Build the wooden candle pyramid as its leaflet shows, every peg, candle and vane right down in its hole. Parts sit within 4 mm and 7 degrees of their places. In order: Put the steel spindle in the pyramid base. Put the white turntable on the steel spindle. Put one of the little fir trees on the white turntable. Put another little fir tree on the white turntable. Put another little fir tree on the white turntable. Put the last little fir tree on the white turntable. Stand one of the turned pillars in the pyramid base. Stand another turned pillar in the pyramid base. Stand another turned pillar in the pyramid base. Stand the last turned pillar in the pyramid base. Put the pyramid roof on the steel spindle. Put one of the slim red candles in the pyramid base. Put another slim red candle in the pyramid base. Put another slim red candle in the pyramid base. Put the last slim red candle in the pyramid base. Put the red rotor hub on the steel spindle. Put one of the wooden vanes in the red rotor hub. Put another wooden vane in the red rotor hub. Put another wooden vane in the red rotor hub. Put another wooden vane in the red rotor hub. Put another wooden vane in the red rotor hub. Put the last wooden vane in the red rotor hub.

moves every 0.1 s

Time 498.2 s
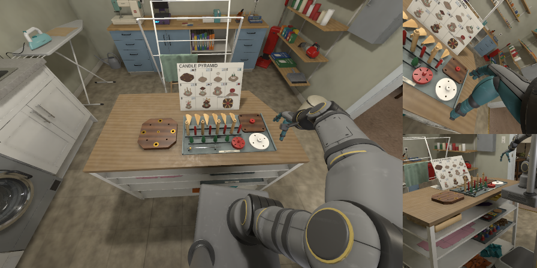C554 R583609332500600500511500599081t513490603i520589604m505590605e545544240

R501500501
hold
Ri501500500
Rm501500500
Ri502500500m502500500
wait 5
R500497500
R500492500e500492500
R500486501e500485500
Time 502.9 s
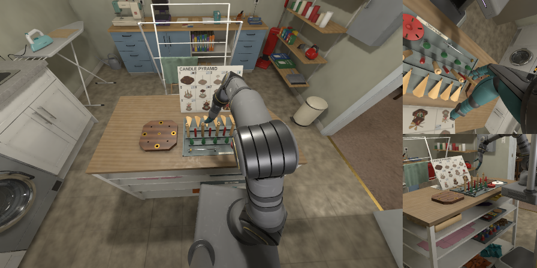C554 R513619362489574566460557429081t513490603i520589604m505590605e528548274

R472522461474475483500e466518514
R479517464476479484500e469517511
R485512468479483486500e473516508
R490508474483486487500e478515506
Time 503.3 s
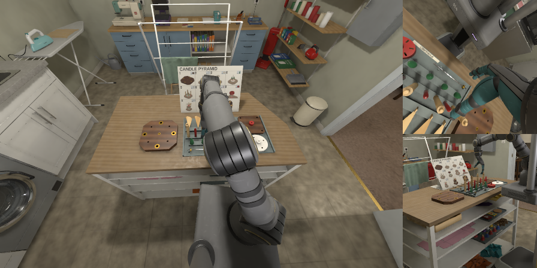C554 R505626347492592538492538408081t513490603i520589604m505590605e516555278

R493505479486489490500e483513504
R496503485490493492500
R498502491493496495500
R500501496
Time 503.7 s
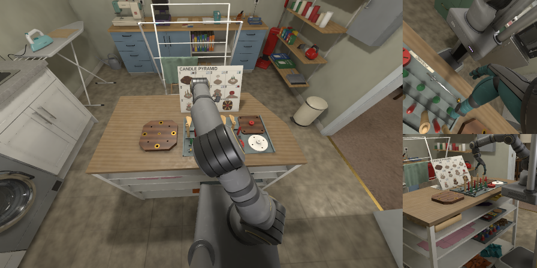C554 R504627342499596527504527404081t513490603i520589604m505590605e511558279

hold
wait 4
R502499500
hold
hold
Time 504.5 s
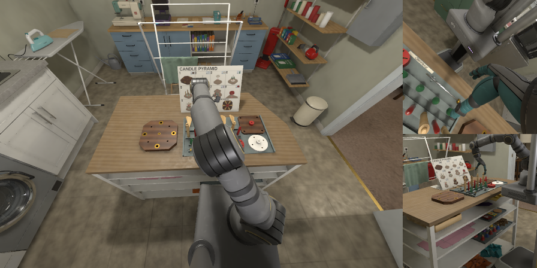C554 R504627341499597526504526403081t513490603i520589604m505590605e511558279

hold
R501509500t500503501i500494501m500496500
R500520500t500509501i500488501m500491500
R500539500500499500500t500511501i500486501m500488500
R499554499t500512500i500489500m500488500
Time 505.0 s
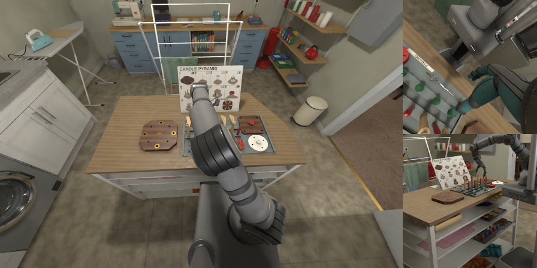C554 R504634341499597526504526403069t513497605i520578606m505581605e509560280

R499564499t500511500i500489500m500488500
R499564499t500511500i500489500m500488500
R500551499t500513500i500489500m500488500
R501534499t500511500i500488500m500488500
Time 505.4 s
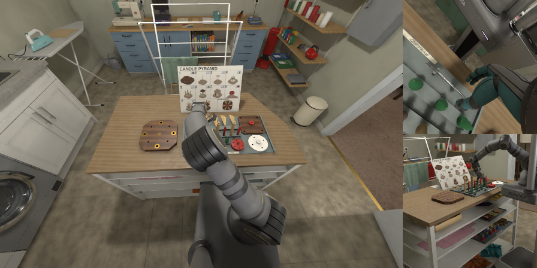C554 R503658341499597525505525403042t513511605i520564606m505567605e504569286

R501516500t500510500i500494500m500488500
Rt500510500i500494500m500495500
R501500500t500504500i500496500m500495500
Rt500504500m500497500
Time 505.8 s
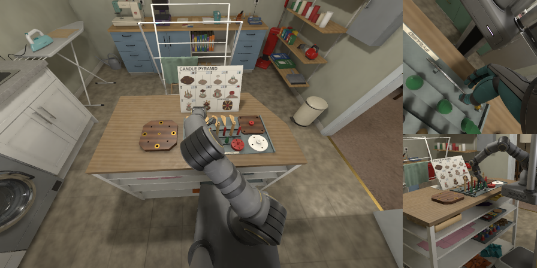C554 R503662341499597526505526403023t513521605i520556606m505557605e503570287

Rt500503499i500497499m500497499
R501503500t500502500i500499500m500499500
R500510500t500505499i500497499m500497499
R500515500t501512497i499494498m500494498
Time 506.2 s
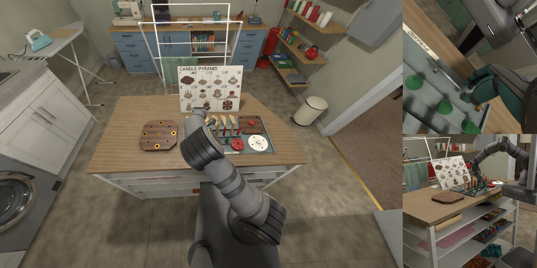C554 R503663341499597526505526404016t513525604i520553605m505554605e503571287

R500516500t500501500i500501500m500501500
R501512500t500497501m500502501
hold
hold
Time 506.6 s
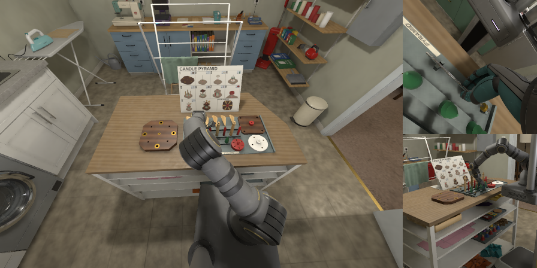C554 R503668341499597526505526403014t513526604i520553605m505553605e502574289

hold
Rt500503500i500497500m500497500
Rt500505500i500495500m500495500
Rt500505500i500495500m500495500
Rt500505500i500495500m500495500
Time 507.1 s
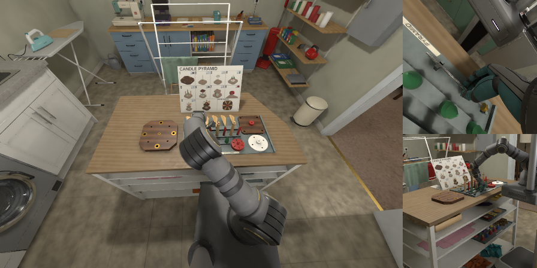C554 R503668341499597526505526404006t513530605i520549605m505549605e502574289

R501500500t500505500i500495500m500495500
Rt500505500i500495500m500499500
Rt500502499i500498499m500498499
Rt500504498i499498499m500498498
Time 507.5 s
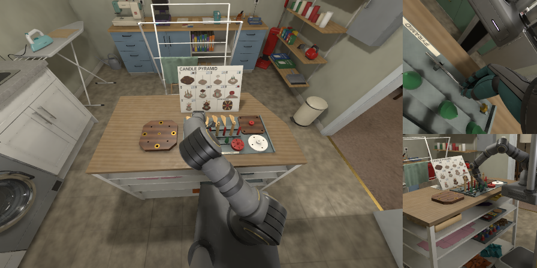C554 R503668341499597526505526404003t513531605i521547606m505547606e502574289

R501499501
R501491501
R500482500500502499500
R494475495498511496500
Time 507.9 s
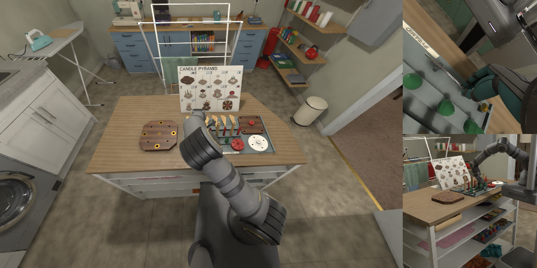C554 R502664341500597526503526403003t513532604i520547606m506547605e502572288

R487474489496521493500
R482475486494529491500
R481479485493533490500
R480481485492534490500
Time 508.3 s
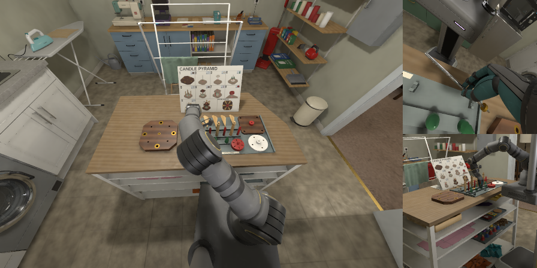C554 R496655335520597515469520407003t513532604i520547606m506547605e501570284

R480482485491534491500
R480483487491534492500
R481484490490534493500
R481486495489535496500e499504504
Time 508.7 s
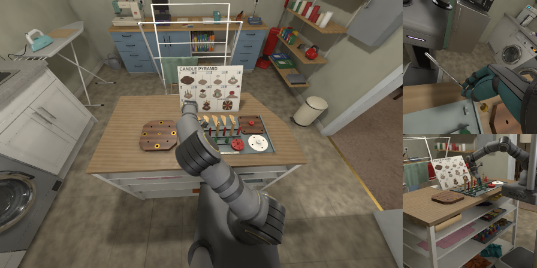C554 R489650330531595495437516424003t513532604i520547606m506547605e500571284

R481487498488535500500
R482489502489534503500
R482490505489534506500
R483493510489534510500
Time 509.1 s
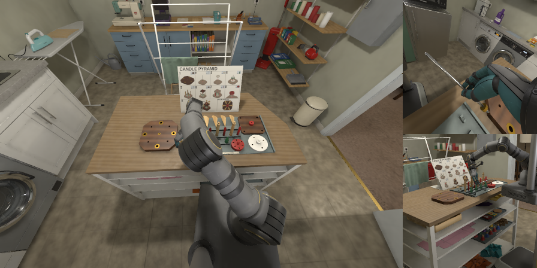C554 R480645330518592466407504462003t513532604i520547606m506547605e502571286

R484494513489533513500
R485496515490532515500
R486497516491531516500
R486498516491531517500
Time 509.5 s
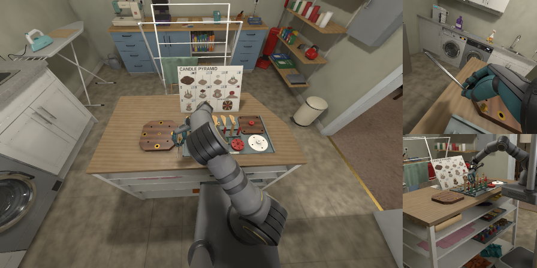C554 R473644335483587453402483504003t513532604i520547606m506547605e506570290

R486498517491532517500
R486499516491532517500
R485499516491531517500e503498500
R485500515491531517500
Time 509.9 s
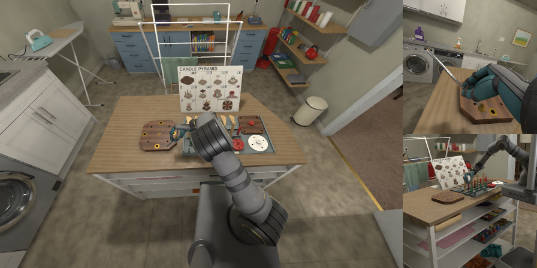C554 R467643340450575456415467541003t513532604i520547606m506547605e509569292

R485500514491532517500
R485499514491532516500
R484499514491532516500
R483500513491531516500m500499500
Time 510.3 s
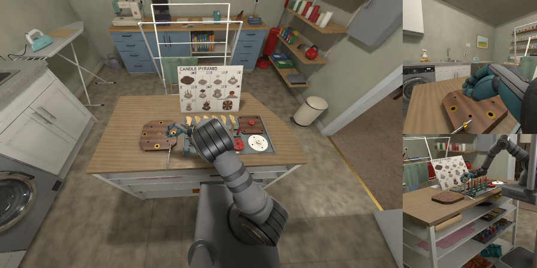C554 R458641347418553478452459578000t513535603i519545605m505545604e509568291

R483501513491531517500t500498501i500498500m500500501e492502494
R483500512491532517500t500501501i500496500m500497501e489503493
R482500512491532516500e488504492
R482500512490532516500t500501500i500499500m500499500e487505491
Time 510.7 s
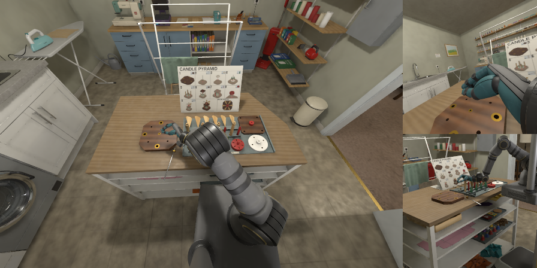C554 R451640353406533509496464593000t513534605i520543606m505543605e506569289

R481501512490531516500t500504499i500497499m500498499
R484501510492527514500
R490500505495517508500t500504499
hold
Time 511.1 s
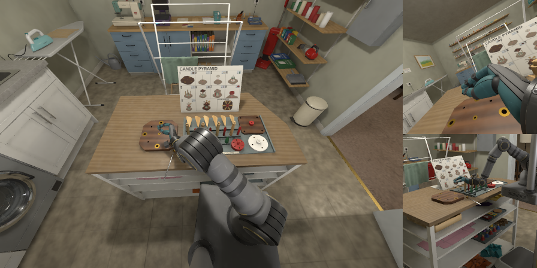C554 R446640358408520534529475592000t513535604i520542605m506543605e502571287

hold
hold
R501502495499496496500
R500505489499491491500t500500499i500501500m500502500
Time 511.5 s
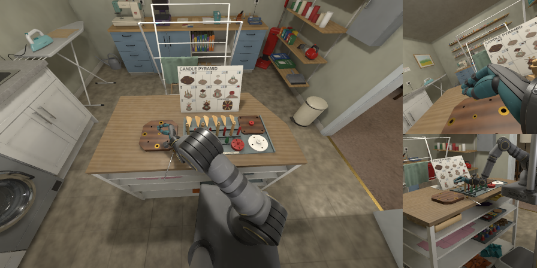C554 R446641356408523532526475593000t513535604i520542605m506543605e502571286

R499509480498484485500t500494500i500507501m500507500
R498512474498479480500t500490500i500508500m500510500
R499514471498476477500i500510500
R500514472499476475500
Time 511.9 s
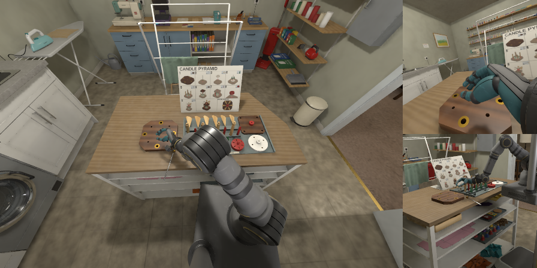C554 R445646346412547507493474596012t513527604i520551605m506552605e505566284

R501513473501476475500
R503512475503475475500
R505512477505475476500e507490493
R507511479507475477500
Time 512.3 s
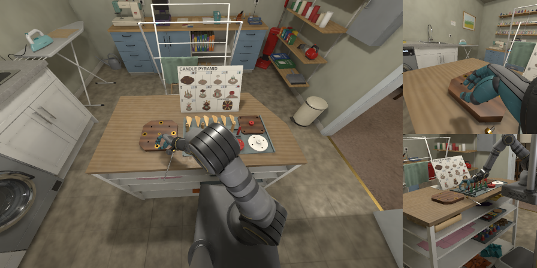C554 R446652335433573485456478587016t513525604i521554606m506553605e509561282

R508511480509476478500
R510510483511476478500
R511509484512476479500
R512508484513475479500
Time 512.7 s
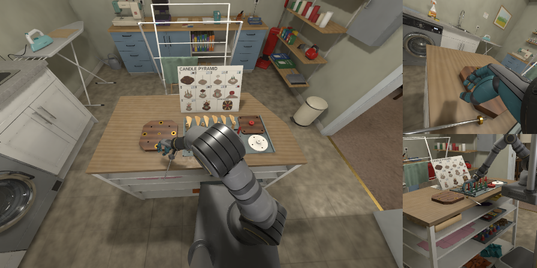C554 R450656329459589480429482568016t513525604i521554606m506553605e511559280

R513509484514476480500
R513510485514476480500
R513513489515476482500
R512516494516476484500e491503493
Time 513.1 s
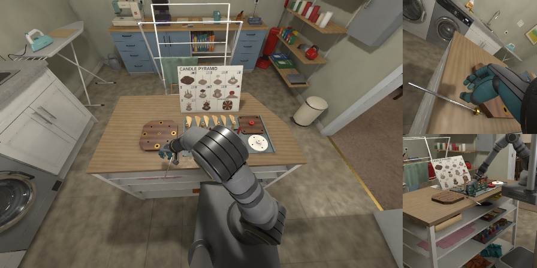C554 R455661324488599490409493540016t513525604i521554606m506553605e511557277

R511517498515480488500
R508514502512486492500
R506508502507492496500
R503503501
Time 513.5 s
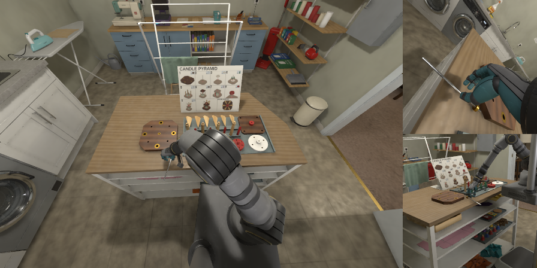C554 R459666325501600506402500519016t513525604i521554606m506553605e508559276

hold
hold
R500507501500501500500
R500513501500502500500
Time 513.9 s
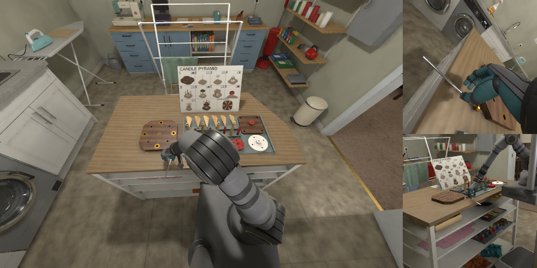C554 R459668325501600506402500519016t513525604i521554606m506553605e507559276

R500517501
R500515501
R501510500
hold
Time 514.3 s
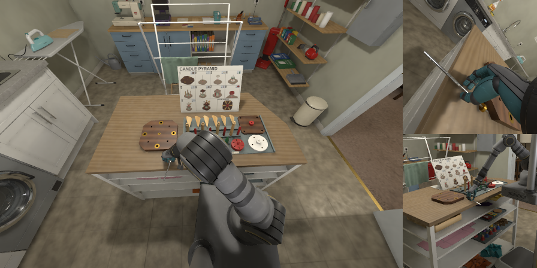C554 R458672325501600506402500520015t513525604i520553605m506553605e505563278

hold
Ri500501500
hold
Rt500504500i500495500m500495500
Ri500496500
Rt500504500i500495500m500495500
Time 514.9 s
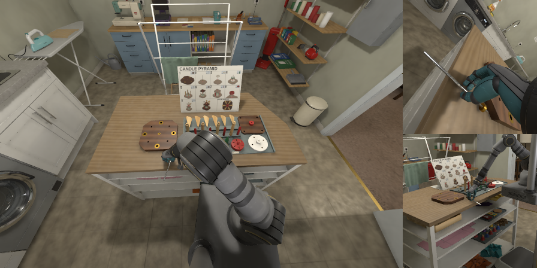C554 R458672325501600506402499520011t513528604i520552606m506550605e505563278

Rt500504500i500494500m500495500
Rt500504500m500495500
Rt500504500i499493499m500495500
Rt500499500i499492499m500500499
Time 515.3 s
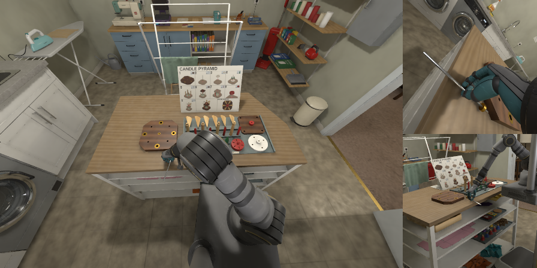C554 R458672325500600506402499520004t513530605i521549606m506546606e505562278

Rt500504498i499496498m499498498
Ri499499499m499497498
Rt501506498
Ri500498500
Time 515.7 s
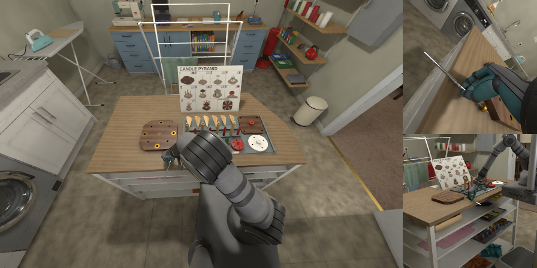C554 R458672325501600506402499520003t512531604i520547605m505546605e505563278

hold
hold
Rt500505499m500496499
hold
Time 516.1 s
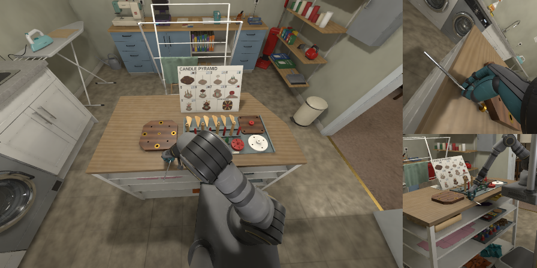C554 R458672325501600506402499520002t513531604i520546606m505546605e505562278

hold
R503502500
R502500500
R502496500
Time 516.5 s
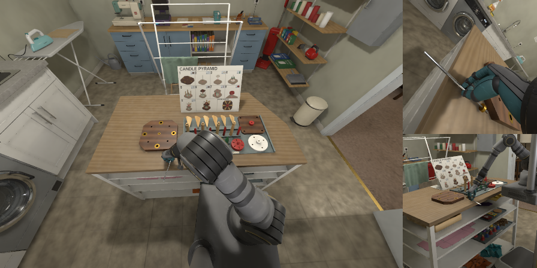C554 R458672325501600506402500520002t513531604i521546606m505545606e505562278

R502492500
R502486501
R501484501i499498499
R501489500
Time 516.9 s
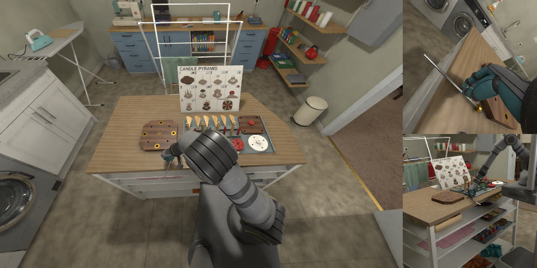C554 R459669325501600506402500520000t513535603i520545606m505543605e507560277

R501495500t500501500
hold
hold
R502491504500502501500t500501500m500501500
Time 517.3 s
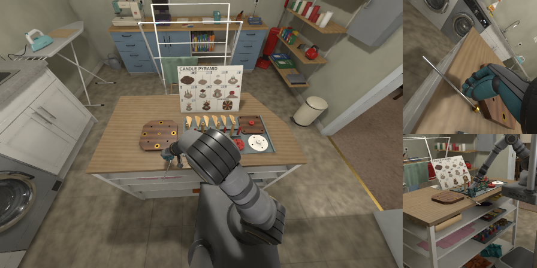C554 R459667325501600506402500520000t513535604i520544605m505543605e508559276

R503486508500503500500t500496500i500504500m500505500
R504493512500503500500t500492501i501508501m500509501
R505506513t500491501i500509501m500509501
R503510509
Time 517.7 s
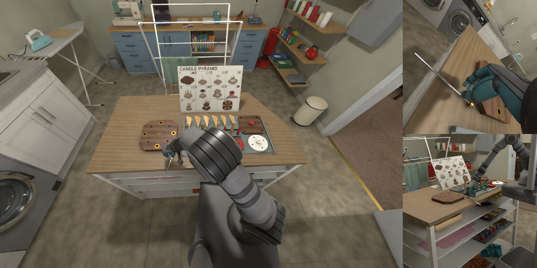C554 R460666329502600506403500524012t513527605i520552606m505552605e509559277

R502505504i500503500m500503500
hold
hold
hold
R501506500499501500500
